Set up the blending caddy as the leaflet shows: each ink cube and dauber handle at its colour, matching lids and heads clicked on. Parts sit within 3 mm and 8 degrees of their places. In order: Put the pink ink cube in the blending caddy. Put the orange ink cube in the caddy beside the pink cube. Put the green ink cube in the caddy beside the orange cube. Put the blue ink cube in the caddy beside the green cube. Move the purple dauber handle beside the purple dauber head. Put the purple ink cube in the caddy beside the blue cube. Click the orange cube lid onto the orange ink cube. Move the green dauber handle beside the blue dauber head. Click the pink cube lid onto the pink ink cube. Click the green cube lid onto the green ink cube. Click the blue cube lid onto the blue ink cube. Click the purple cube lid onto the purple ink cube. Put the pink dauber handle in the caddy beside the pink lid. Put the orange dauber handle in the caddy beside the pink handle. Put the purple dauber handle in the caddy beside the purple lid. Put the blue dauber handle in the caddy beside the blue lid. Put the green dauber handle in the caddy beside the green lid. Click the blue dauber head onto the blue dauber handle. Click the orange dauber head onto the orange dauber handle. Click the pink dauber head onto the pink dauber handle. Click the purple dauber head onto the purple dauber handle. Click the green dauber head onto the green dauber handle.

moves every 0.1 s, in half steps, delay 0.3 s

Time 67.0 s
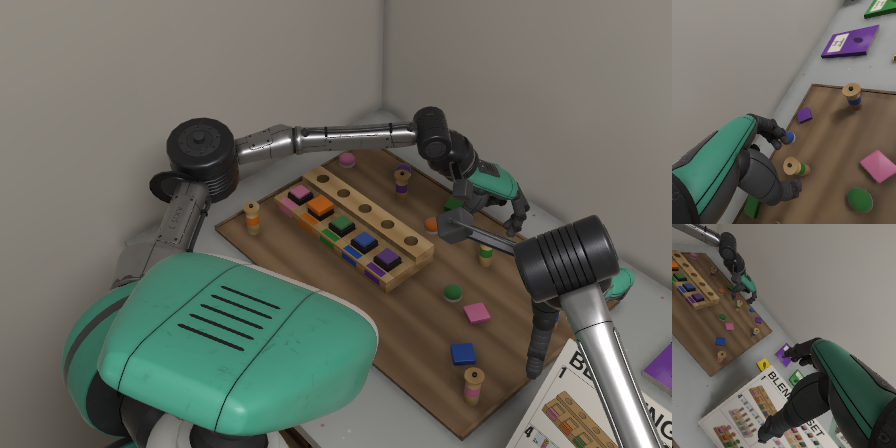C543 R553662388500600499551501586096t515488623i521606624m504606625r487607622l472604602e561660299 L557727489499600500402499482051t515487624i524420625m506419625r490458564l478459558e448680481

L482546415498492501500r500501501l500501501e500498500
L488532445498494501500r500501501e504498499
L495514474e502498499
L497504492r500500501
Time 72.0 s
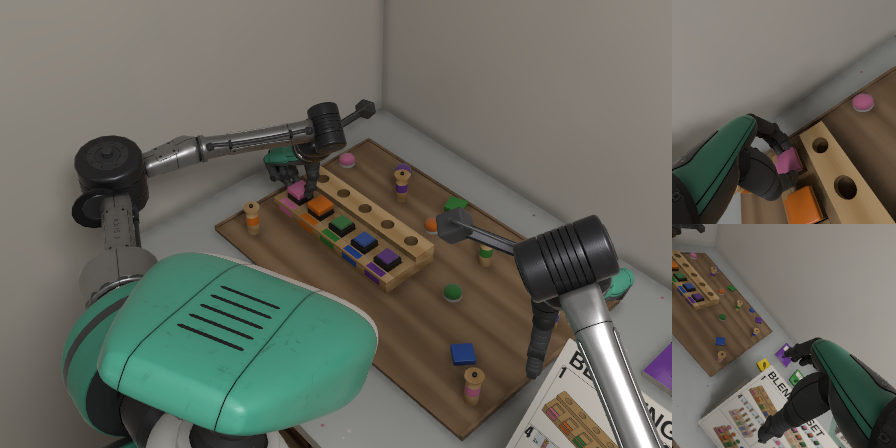C543 R553662388500600500551500586096t515488623i521606624m504606625r487607622l472604602e561660299 L480736533503600503567501426027t515474624i524432625m507432624r490458556l478458551e416687480

L501492502
L500490500
hold
hold
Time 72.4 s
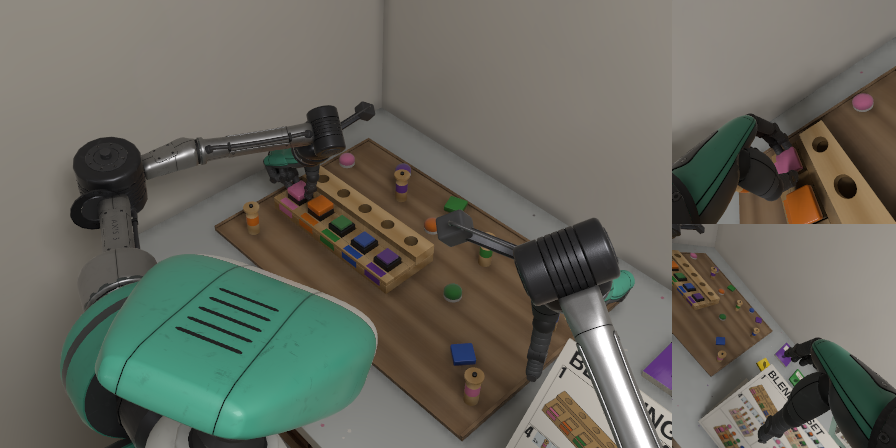C543 R553662388500600499552501586096t515488623i521606624m504606625r487607622l472604602e561660299 L480736533503600504567501426027t515475624i524432625m507432624r490458556l478458551e416687479

hold
hold
hold
L500506500t502477493i499511497m499510497
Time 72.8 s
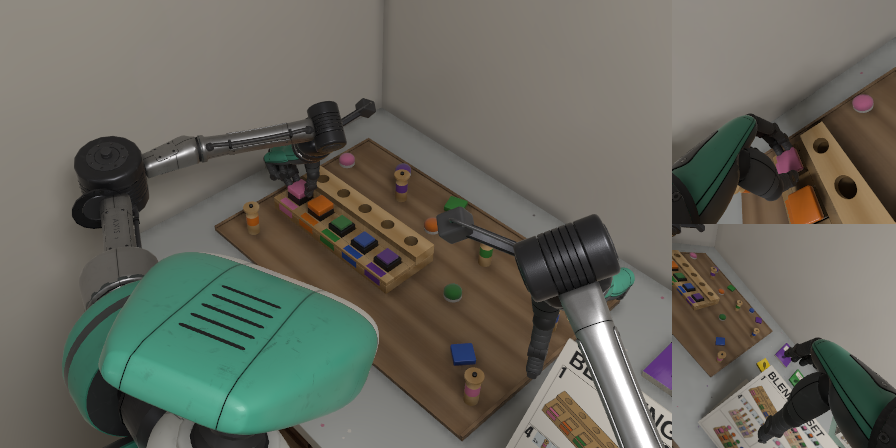C543 R553662388500600499551501586096t515488623i521606624m504606625r487607622l472604602e561660299 L480735532502600503567501426027t516475624i524432625m507432624r490458556l478458551e416687479

L500510500t500499500i500501500m500501500
Lt500501500i500499500m500499500
Lt500501500i500498500m500498500
L500500500t500501500i500498500m500498500
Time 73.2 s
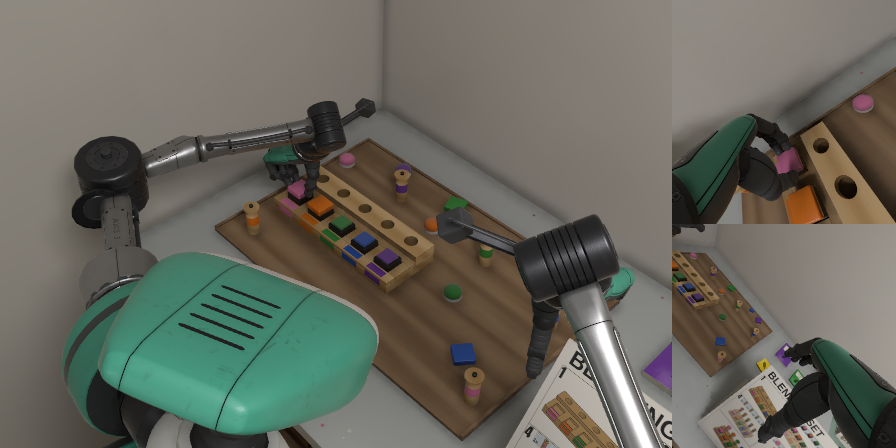C543 R553662388500600499551501586096t515488623i521606624m504606625r487607622l472604602e561660299 L480736533502600503567501426028t516475624i524432625m507432625r490458556l478458551e416687479

L500494500t500502500i500497500m500498500
L500482500t500507500i500494500m500493500r500500503l501502502
L502468499t500506500r500501503l501502503
L508448499500504500500t500503500i500497500m500497500r500502507l501502506
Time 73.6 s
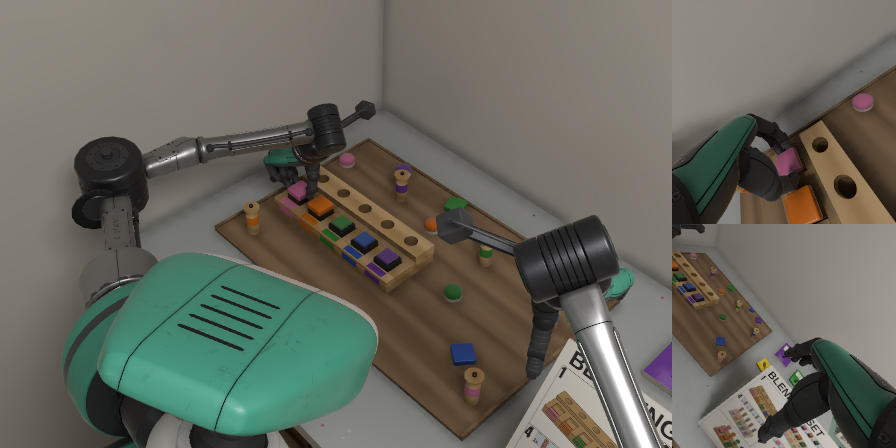C543 R553662388500600499551501586096t515488623i521606624m504606625r487607622l472604602e561660299 L480736533502600503567501426033t515478624i524430625m507429625r490458556l478458551e416687480

L519434500500510500500r500500504
L549440499500524500500t500499500r500501503e529470502
L578460499499538503500r500500502l500500502
L604480499499552503500r500500502l500500502
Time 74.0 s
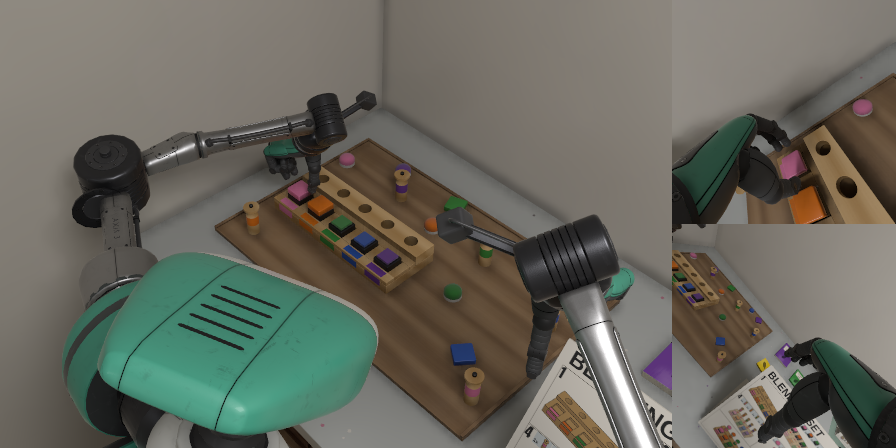C543 R553662388500600499551501586096t515488623i521606624m504606625r487607622l472604602e561660299 L481728532503600503566501425044t515483624i524424625m507424625r490459561l479461556e417685480

L616494498498560501500r500500502
L623500498498562501500r500500502
L623504498500562500500e565484502
L625514497500564500500e563488498
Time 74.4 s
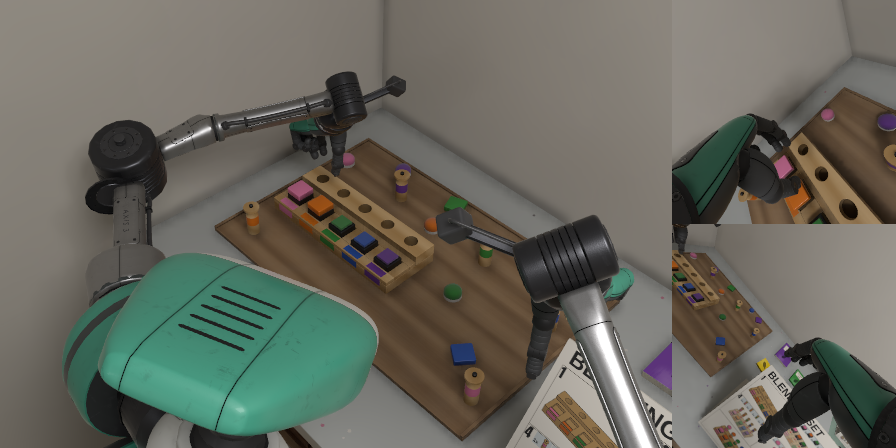C543 R553662388500600499551501586096t515488623i521606624m504606625r487607622l472604602e561660299 L498721532502600501541500409043t515482624i524424625m507424625r490459564l478461559e428679481

L625528497500564500500r500501501e570498498
L623546498500562500500e571512498
L619552499501560497500
L597558499501550497500
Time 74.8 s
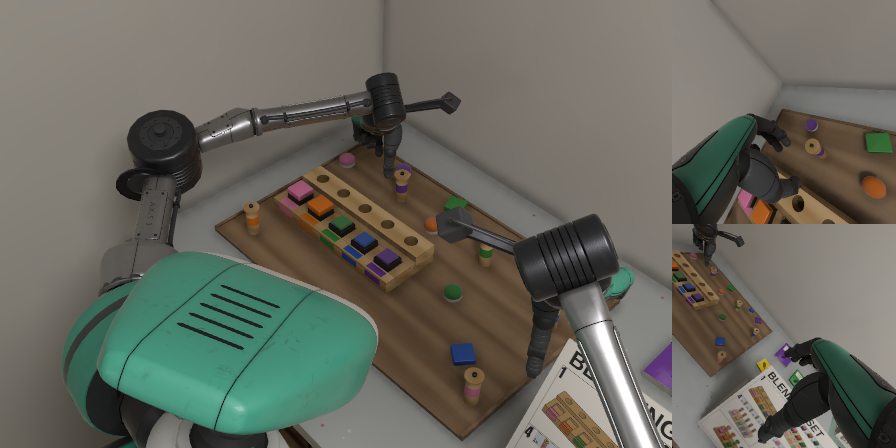C543 R553662388500600499551501586096t515488623i521606624m504606625r487607622l472604602e561660299 L524723531500600499496499400043t515482624i524424625m507424625r490459565l478461559e443677480

L572552499501536497500
L538540499501520497500
L515526499501508497500
L502514499
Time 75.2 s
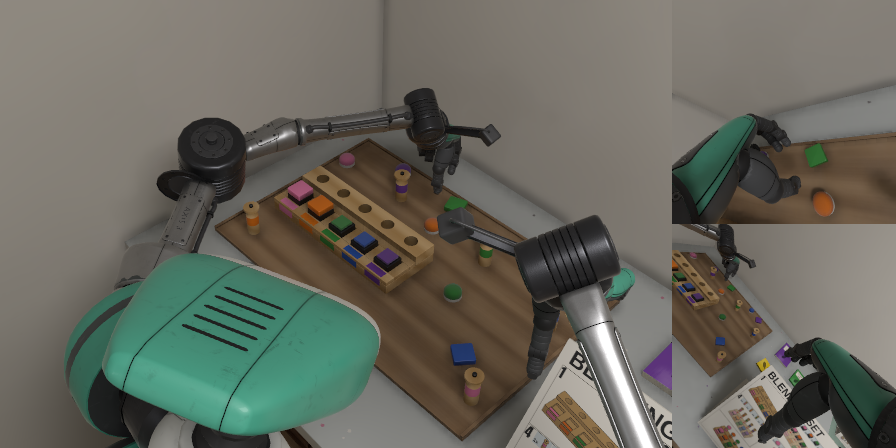C543 R553662388500600499551501586096t515488623i521606624m504606625r487607622l472604602e561661299 L547733530499600498458498409043t515482624i524424625m507424625r490460566l478461559e457682479

hold
hold
L500498500500500500500
hold
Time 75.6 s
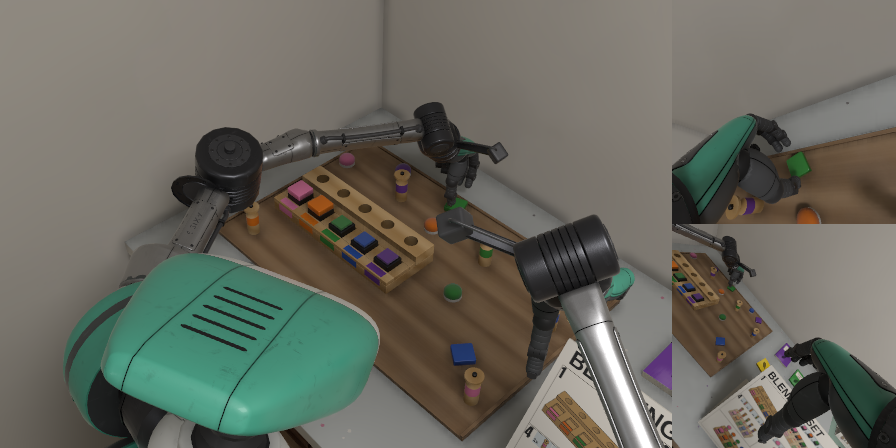C543 R553662388500600499551501586096t515488623i521606624m504606625r487607622l472604602e561661299 L550738530500600499453499412043t515482624i524424625m507424625r490460566l478461559e458684479

hold
L500520500t500498500i500501500m500501500
L500538500502498499500t500495500i499503500
L500538500t500499500i500501500
L498522501
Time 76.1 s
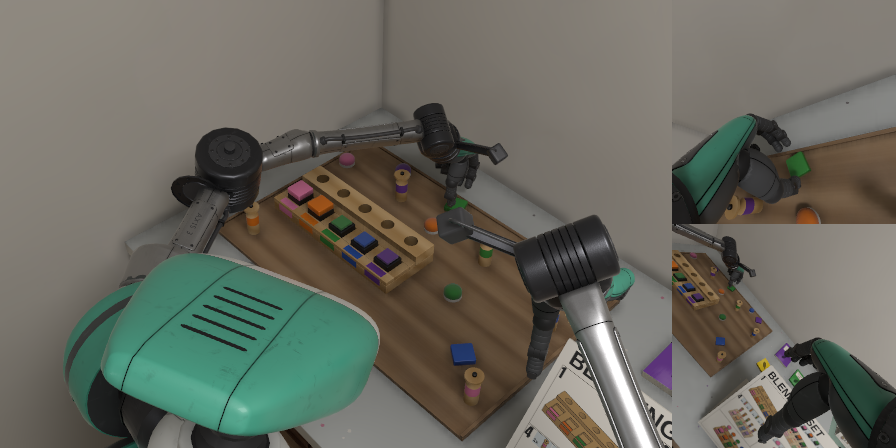C543 R553662388500600499551501586096t515488623i521606624m504606625r487607622l472604602e561661299 L550738530500600499453499412043t515482624i524424625m507424625r490460566l478461559e458684479

L498508501
Lm500500501
hold
Lm499501501
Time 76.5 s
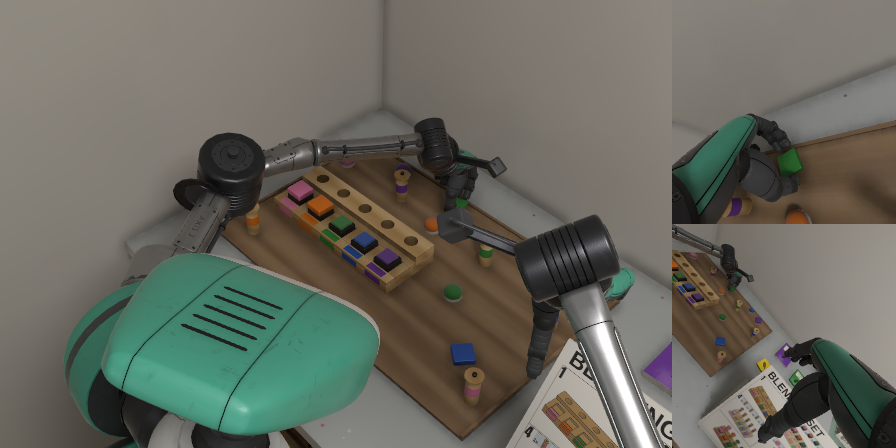C543 R553662388500600499551501586096t515488623i521606624m504606625r487607622l472604602e561661299 L550745531500600500454500411040t515480624i524426625m507425624r490460566l478461559e458686480

Lt500498500i500503500m499502501
Lt500495500i500505500m500505500
L497504499498502501500i500505500m500505500
Lt500496500m500505500
L497502499t500496500i499501500m500505500
L495490498500504500500t500493499i499506499m500504499
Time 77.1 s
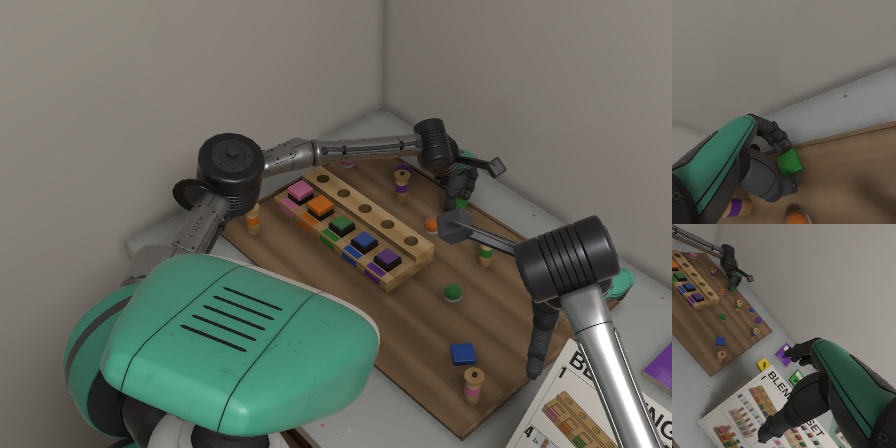C543 R553662388500600499551501586096t515488623i521606624m504606625r487607622l472604602e561661299 L550745530500600500453500412035t515478624i524428626m506428625r490460566l478461559e458686480

L490474495500510500500t502476493i498515497m499511496r500500498l501500498
L474444488500526500500t504462484i497524493m499518492r500500497e451478507
L458422483500542500500t504459481i497521493m499520491l501500497e429472509
L446422479500556500500t503476487i498515494m500514494r500500497
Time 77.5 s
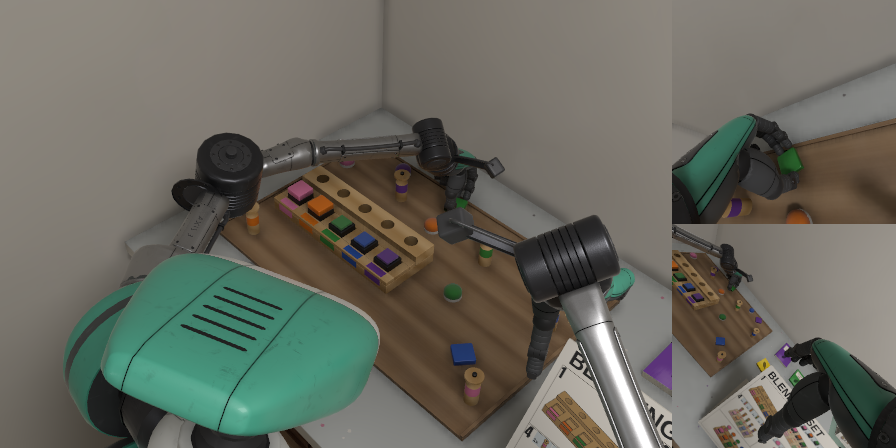C543 R553662388500600499551501586096t515488623i521606624m504606625r487607622l472604602e561661299 L550744530500600500451500413030t516476625i524430626m506431626r490460566l478461559e456686480

L441438477500562500500t498521509i502494503m501492506r500500503l500500503
L456464484499548498500t498517509i502496503m501494507
L478488493497524499500t498514508i501498502m500496505l500500503
Lt499502503i500503501m500502502
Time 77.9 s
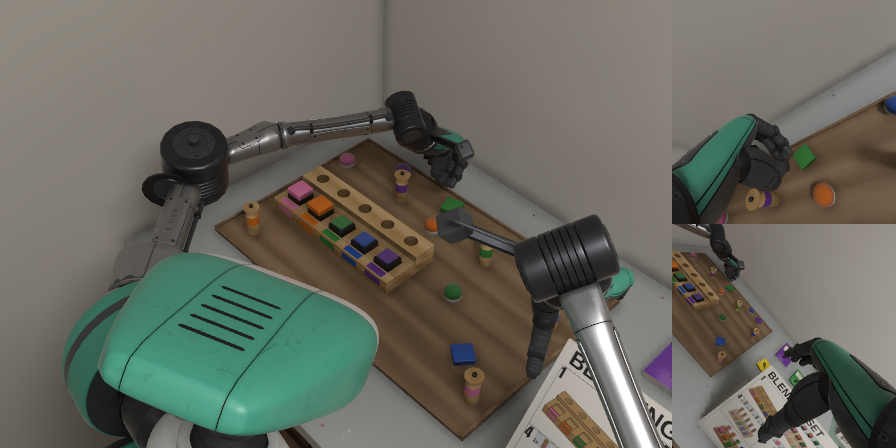C543 R553662388500600499551501586096t515488623i521606624m504606625r487607622l472604602e561660299 L541730526500600500426500433000t517448616i522442623m506448619r490460563l479461556e440683482

Lt500496500i500505500m500505500
L500498500500500500500t500494500i500505500m500505500
L500498500500498500500t500506500i500496500m500494500
L503494501500494500500t500514500i500489500m500486500
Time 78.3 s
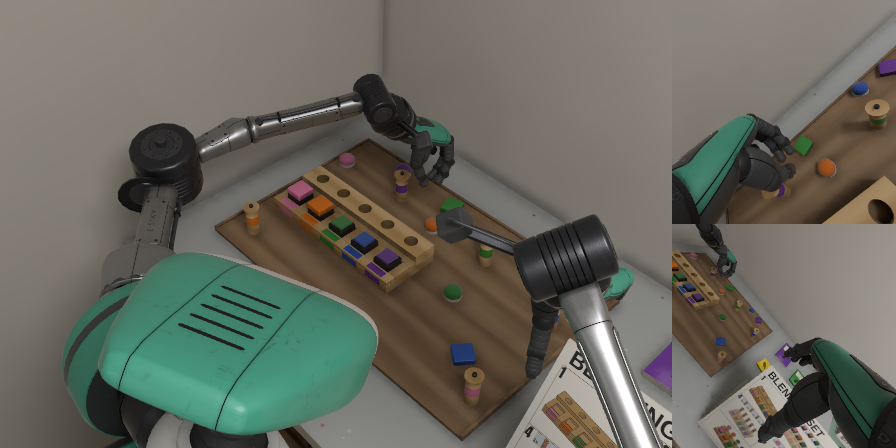C543 R553662388500600499551501586096t515488623i521606624m504606625r487607622l472604602e561660299 L536727525501600499416500446006t515463625i524441626m506443626r490460566l479461560e436683482

L514496503500484500500t500519500i500484500m500481500
L529508509500468500500t500515500i500487500m500486500
L539528514501454502500
L544548516501446502500
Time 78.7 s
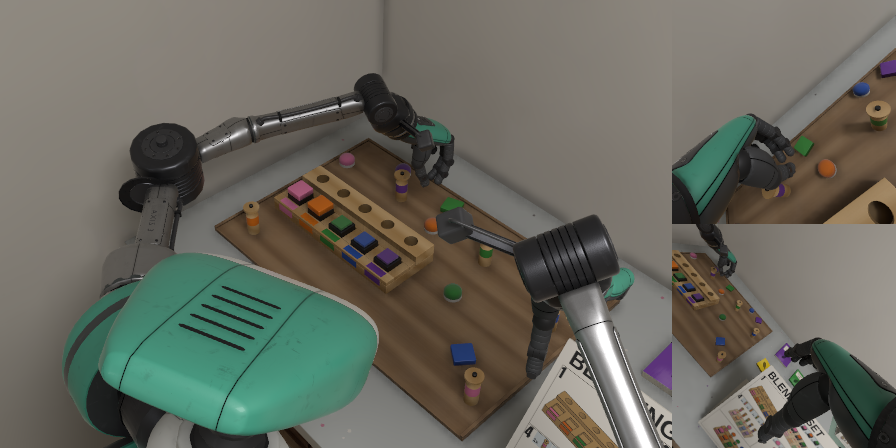C543 R553662388500600499551501586096t515488623i521606624m504606625r487607622l472604602e561660299 L537726525501600499418500443018t515469625i524436625m506436625r490460566l479461560e438683482

L540554515501452502500
L527544511500466500500
L513528506502482499500
L503512501502492499500
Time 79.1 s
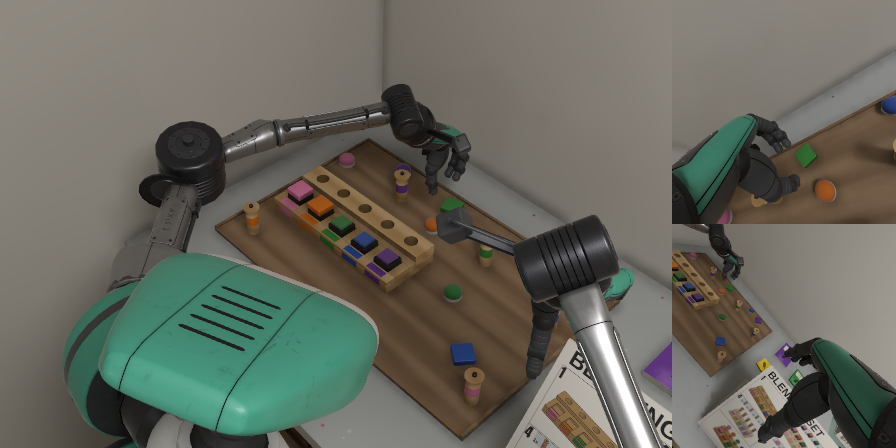C543 R553662388500600499551501586096t515488623i521606624m504606625r487607622l472604602e561660299 L545733528500600499440499420040t515481625i524426625m506426625r490460567l479461560e451683481

hold
hold
hold
L500520500t500499500i500501500m500501500e502500499
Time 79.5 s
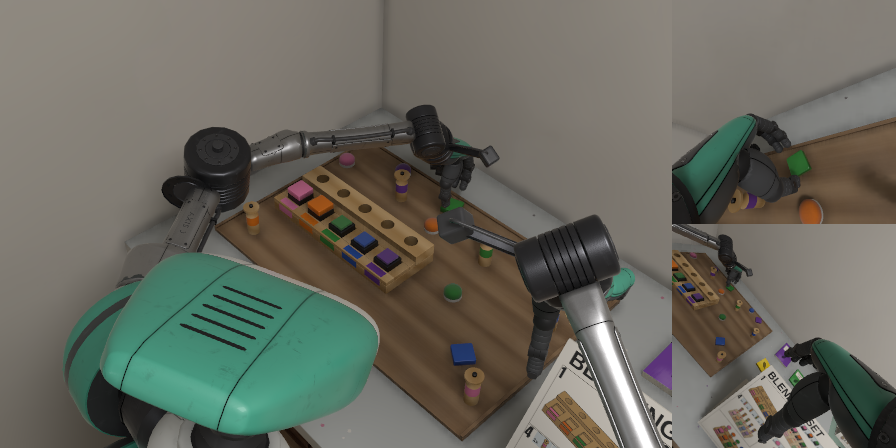C543 R553662388500600499551501586096t515488623i521606624m504606625r487607622l472604602e561660299 L548738529500600499451500413040t515481625i524426625m506425625r490460567l479461560e454684480

L500538500500502500500e504506501
L500536500
L500524500
hold
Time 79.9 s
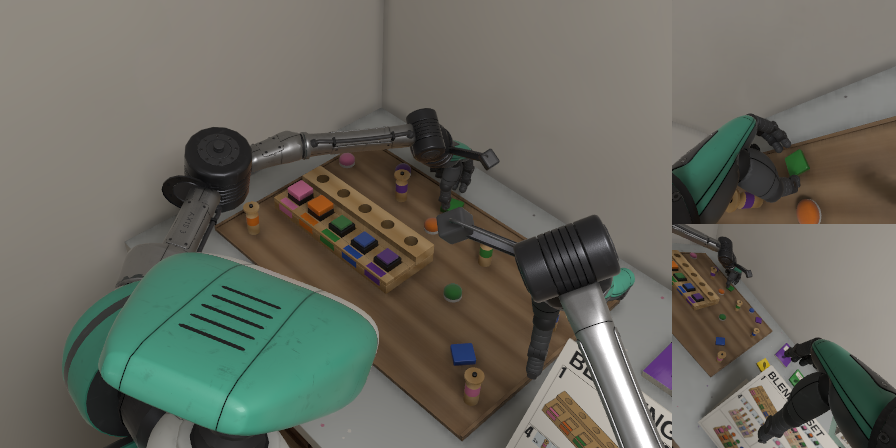C543 R553662388500600499551501586096t515488623i521606624m504606625r487607622l472604602e561660299 L548742529500600500450500413039t515480625i524427625m506426625r490460567l479461560e454684480

hold
hold
hold
L500500500t500497500i500503500m500503500
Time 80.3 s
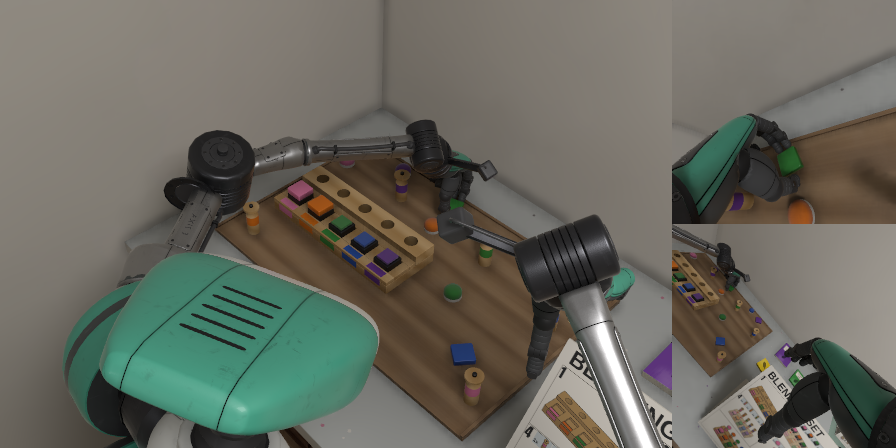C543 R553662388500600499551501586096t515488623i521606624m504606625r487607622l472604602e561660299 L548745529500600500450500413038t515480625i524427625m506426625r490460567l479461560e455686480

Lt500494500i500505500m500505500
Li500505500m500505500
Lt500495500i500505500m500505500
Lt501491498i500504499m500504499r500500499
L500498500t502474491i499512496m499511495r500500497l500500498
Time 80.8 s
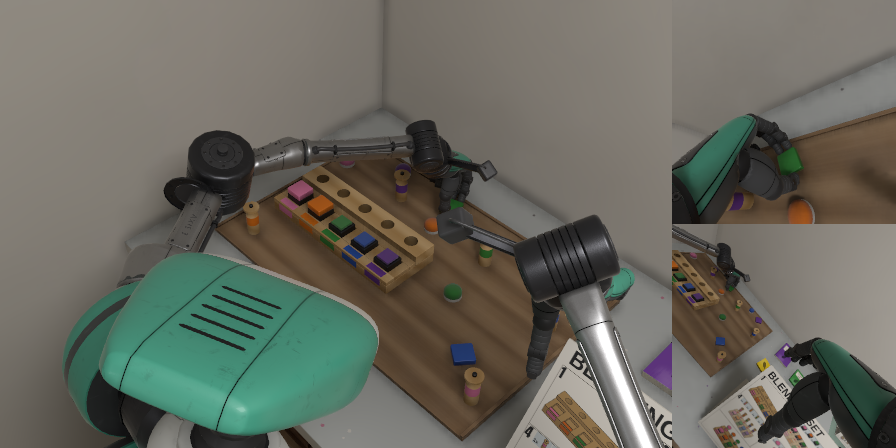C543 R553662388500600499551501586096t515488623i521606624m504606625r487607622l472604602e561660299 L548745529500600500450500413031t515477625i524431626m506430626r490460567l479461560e455686480

L497486499500504500500t504459482i497519493m499518491
L490470497500510500500t505457480i497522492m499521490r500500497l501500497
L478444491500524500500i497523492m499522491r500500497
L463426486500540500500r500500497l501499497
L451424482499552498500r500500497
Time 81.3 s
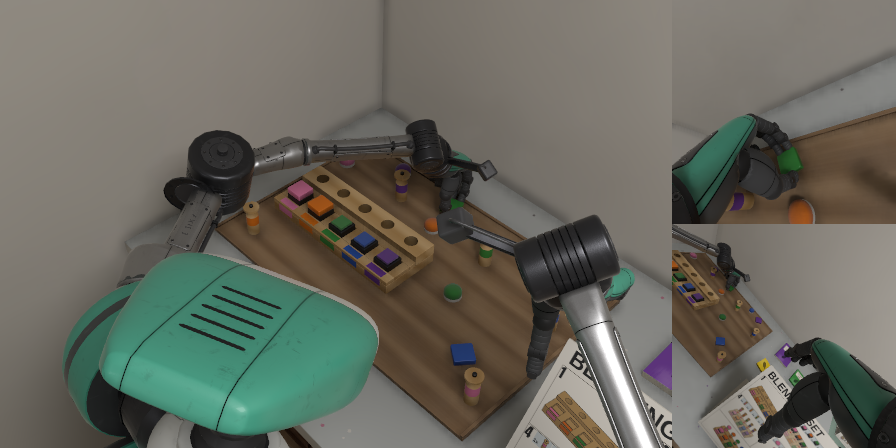C543 R553662388500600499551501586096t515488623i521606624m504606625r487607622l472604602e561660299 L548743529500600500448500414028t515474624i523431625m506431625r490460564l478461558e453685481

L441440479499560498500r500500497l500500498
L439464478500566500500r500499497l500500498e429506502
L439482479500566500500
L441496479500566500500r500499498l500499498
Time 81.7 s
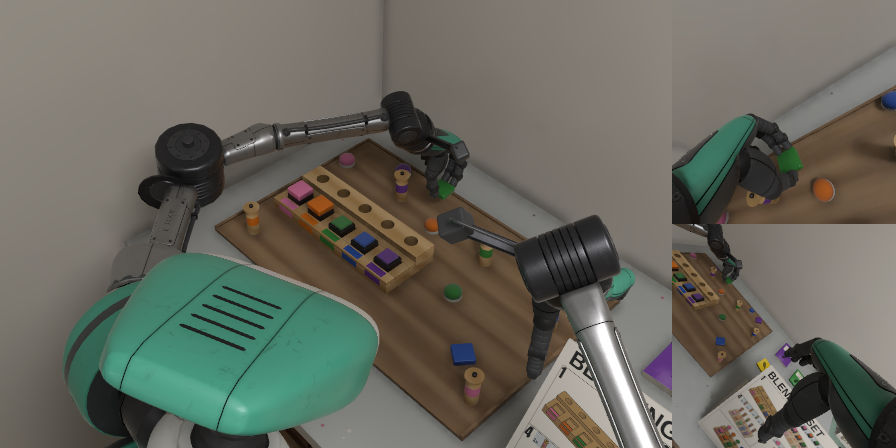C543 R553662388500600499551501586096t515488623i521606624m504606625r487607622l472604602e561660299 L539730526501600500425500434027t515474624i523432625m505431625r490460560l479460555e438684482

L439502478498566501500
L439500478498566501500
L439500478498566501500t504458480r500499499l500499499
L441500477498566501500
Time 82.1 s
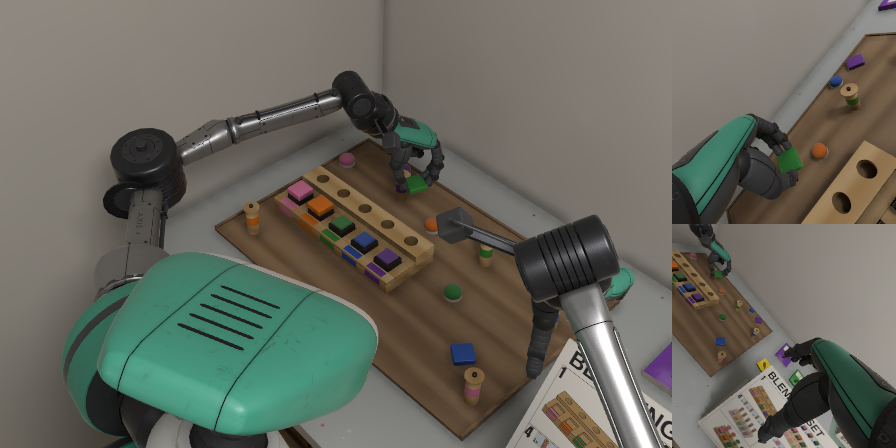C543 R553662388500600499551501586096t515488623i521606624m504606625r487607622l472604602e561660299 L527726522501600500403501475027t515474624i523432625m505431625r490459558l479460552e426687482

L441502477498566501500
L441508477498566501500r499499499
L441514479498566501500
L444520480498562501500e503500503
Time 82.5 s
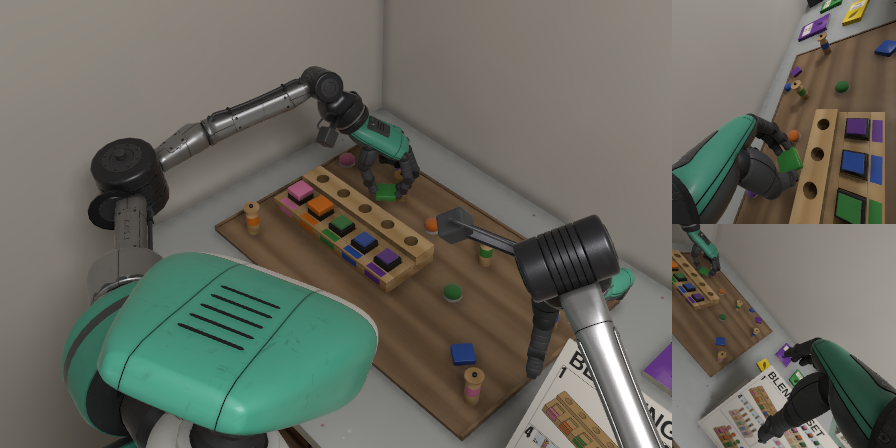C543 R553662388500600499551501586096t515488623i521606624m504606625r487607622l472604602e561660299 L514726517501600500403501523027t515474624i523432625m505431625r490459557l478458551e421690481

L450522480499556503500
L465518485499540503500
L480512492498522501500
L490506497498510501500
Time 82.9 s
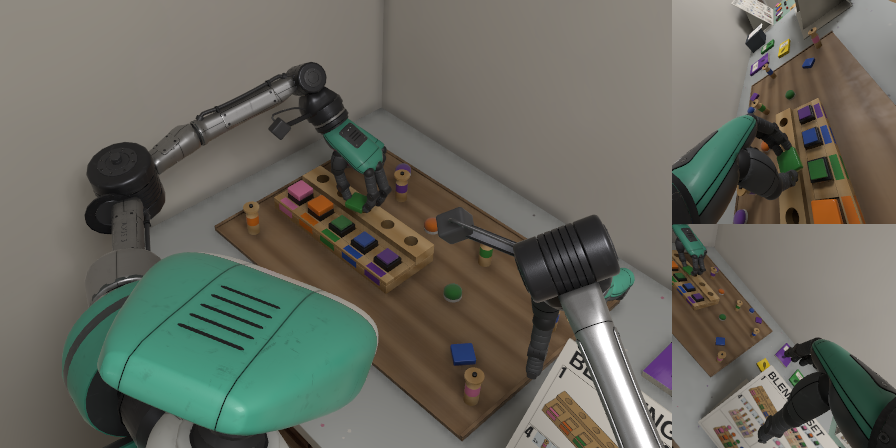C543 R553662388500600499551501586096t515488623i521606624m504606625r487607622l472604602e561660299 L502729513501600499422501563027t515474624i523432625m505431625r490458556l478458551e420690481

hold
hold
hold
L497510499499500503500
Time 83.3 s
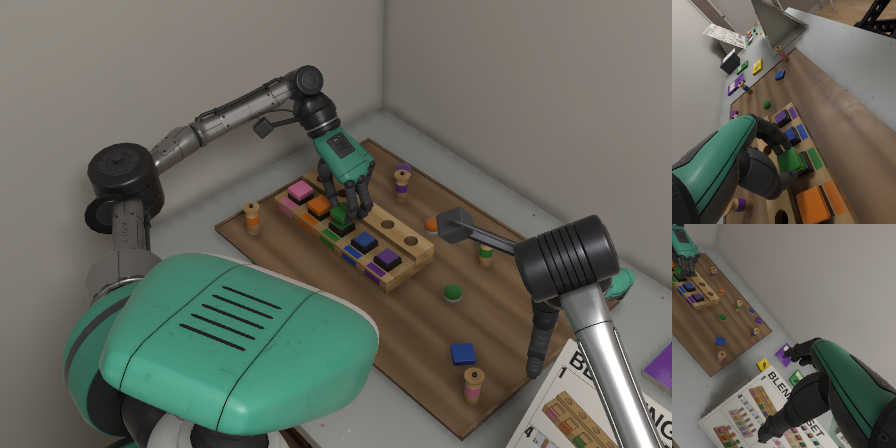C543 R553662388500600499551501586096t515488623i521606624m504606625r487607622l472604602e561660299 L499731511501600499433501574027t515474624i523432625m505431625r490458556l478458551e420691481

L497518497498500505500
L497524499
L500524500
L500526500
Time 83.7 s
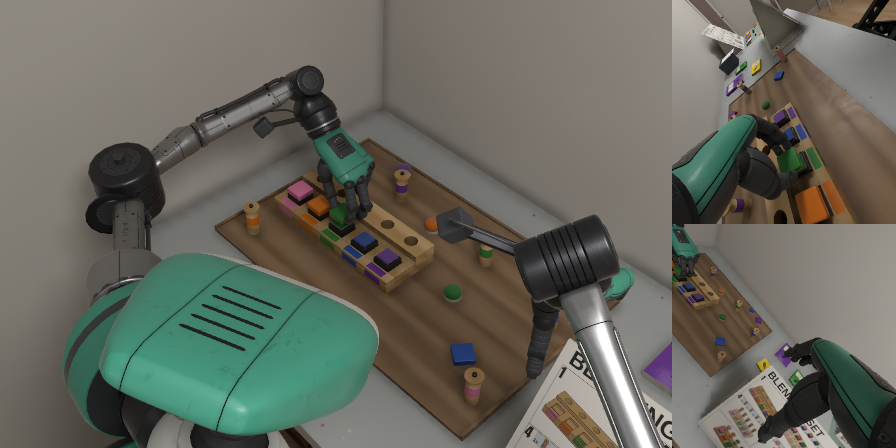C543 R553662388500600499551501586096t515488623i521606624m504606625r487607622l472604602e561660299 L498733511499600498433501574027t515474624i523432625m505431625r490458556l478458551e421691481

L499528498
L498528501
L499522503499500503500
L499508503
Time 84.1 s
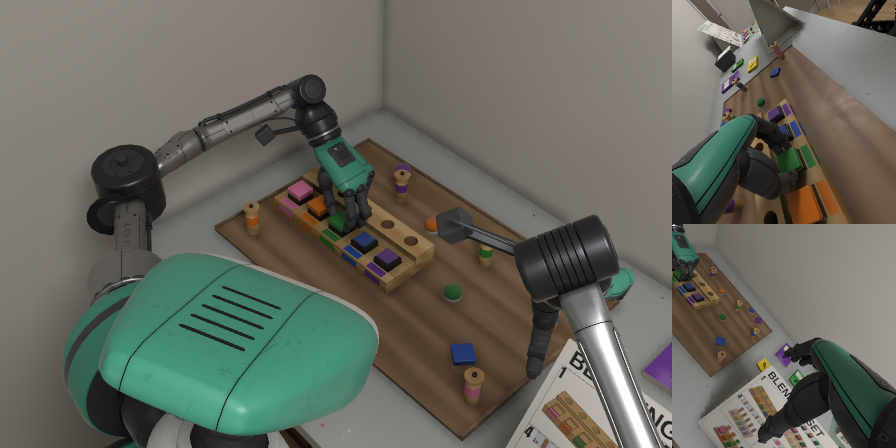C543 R553662388500600500551500586096t515488623i521606624m504606625r487607622l472604602e561660299 L498736511499600498433501574027t515474624i523432625m505432625r490458556l478458551e421692481

L499492503
L498490501
hold
hold
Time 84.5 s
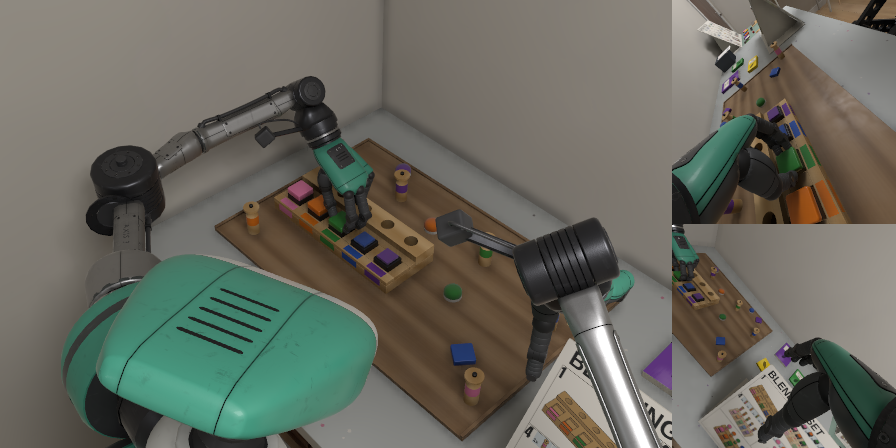C543 R553662388500600499552501586096t515488623i521606624m504606625r487607622l472604602e561661299 L498736511498600497433501574027t514474624i523432625m505432625r490458556l478458551e421692481

L500496500
hold
hold
hold
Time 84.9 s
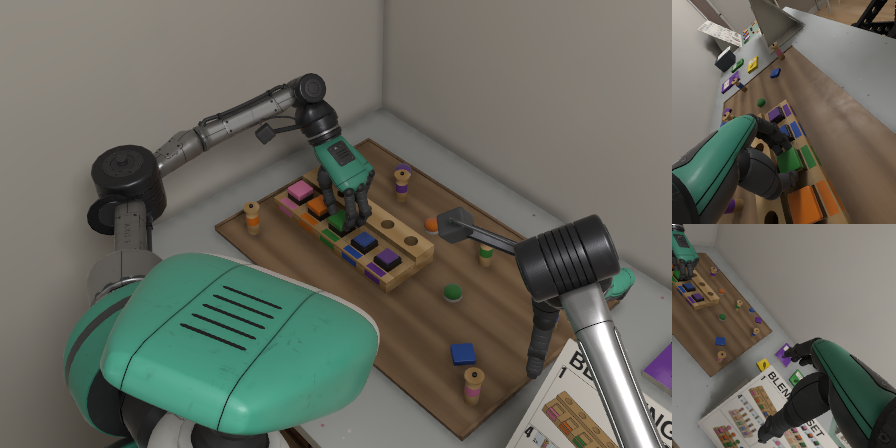C543 R553662388500600499551501586096t515488623i521606624m504606625r487607622l472604602e561660299 L498735511498600497433500574027t514474624i523432625m505432625r490458556l478458551e421692481

L500506500t502477493i499512497m500511496
L500512500t501500500i500501500m500501500
Lt500501500i500499500m500499500
L498502501t500501500i500498500m500498500
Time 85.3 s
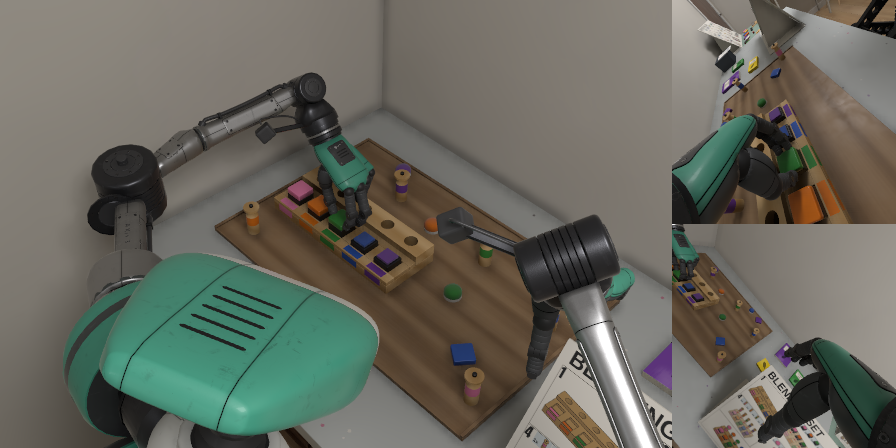C543 R553662388500600499551501586096t515488623i521606624m504606625r487607622l472604602e561660299 L498735511498600497433501574027t514474624i523432625m505432625r490458556l478458551e421692481

L498500501t500501500i500498500m500498500
L498494501t500502500i500498500m500498500
L498484501t500509500i500491500m500492500r500500503l501502502
L501472497500498500500t500511500i500489500m501489500r500501504l501503503
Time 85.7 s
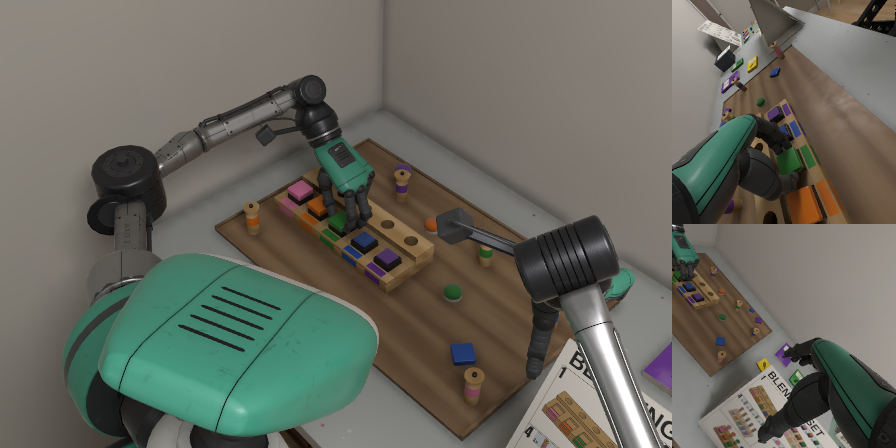C543 R553662388500600499551501586096t515488623i521606624m504606625r487607622l472604602e561660299 L498736511498600497433501574032t515477624i524430625m505429625r490458556l478458551e421692481

L513464483500492500500t500508500i500492500m501492500r500502508l500502505
L528464464500486500500t500503500i500498500m501498500l500501504
L545476437500476500500e476492494
L561490416502466499500m500501500r500500502l501500502e474494492
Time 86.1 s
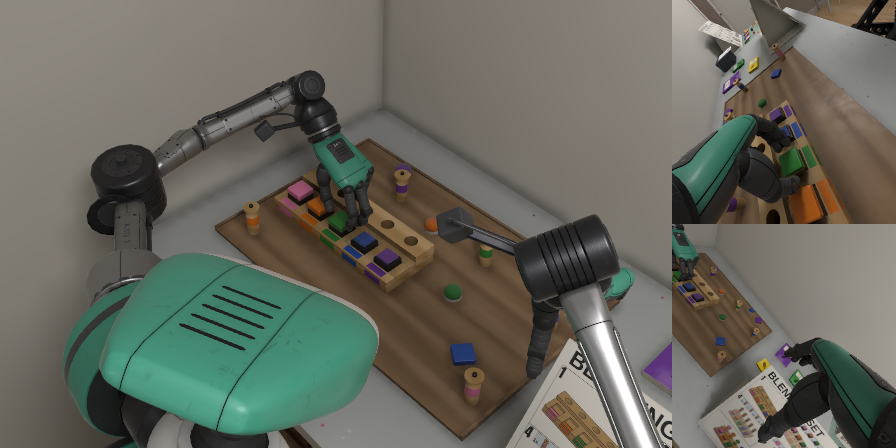C543 R553662388500600499551501586096t515488623i521606624m504606625r487607622l472604602e561660299 L498732511498600497432500573050t515486625i524420625m506420625r490459559l479461554e421691481

L569496403501462497500r500500502l501500502
L571498398499460498500
L573500397499460498500l500500502
L573500397501458497500
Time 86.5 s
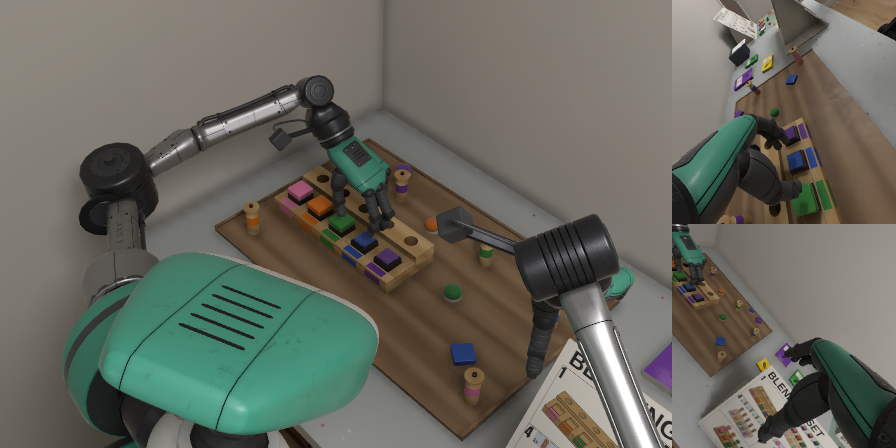C543 R553662388500600499551501586096t515488623i521606624m504606625r487607622l472604602e561660299 L508728497498600498419499559052t515487624i524420625m506420625r490460565l478461557e416690480

L573504397502458499500e531484508
L573510395500460500500e544476510
L573520395499460498500
L571530398501460497500
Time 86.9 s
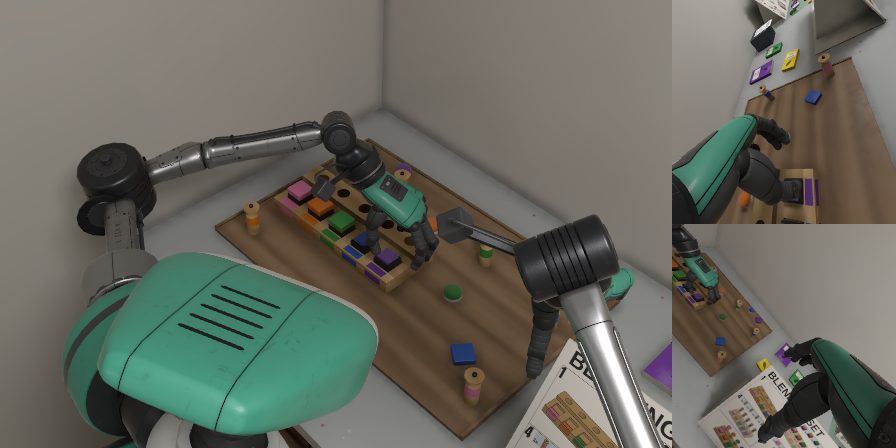C543 R553662388500600499551501586096t515488623i521606624m504606625r487607622l472604602e561660299 L523728475498600499405499532052t515487624i524420625m506420625r490460566l478461560e420689481

L565536408502466499500
L552536426502472499500
L532526452500482500500e554486497
L515518477500490500500
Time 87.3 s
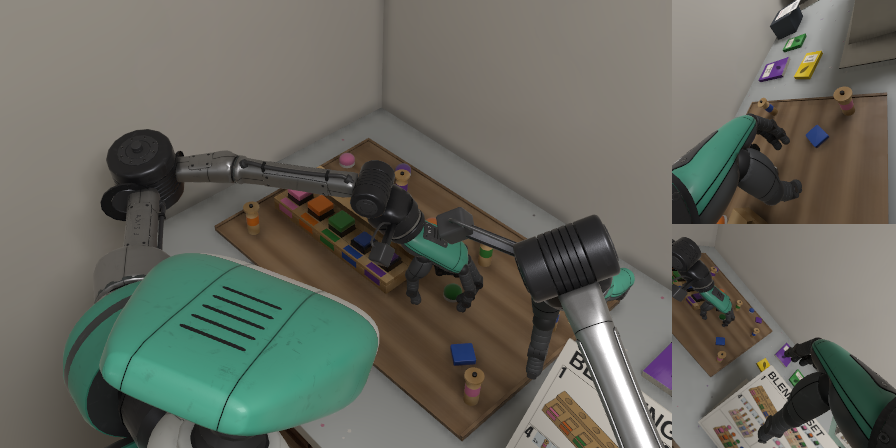C543 R553662388500600499551501586096t515488623i521606624m504606625r487607622l472604602e561660299 L538733454499600499400499504052t515487624i524420625m506420625r490460566l478461560e435684482

L504508494
hold
hold
hold
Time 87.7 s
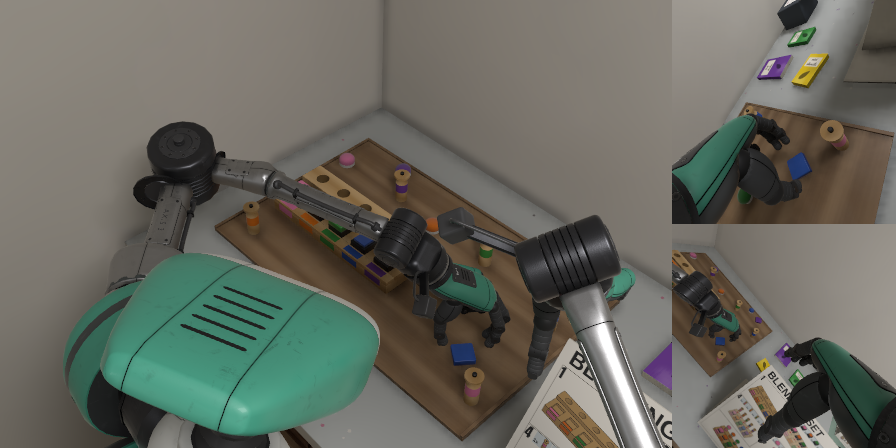C543 R553662388500600499551501586096t515488623i521606624m504606625r487607622l472604602e561660299 L544738446498600500400498492052t515487624i524420625m506420625r490460566l478461560e443683482

L498520501t500497500i500503500m500503500
L496540501t500495500i500505500m500505500
L496538501499500498500t500495500i500505500m500505500
L498522501t500495500i500505500m500505500
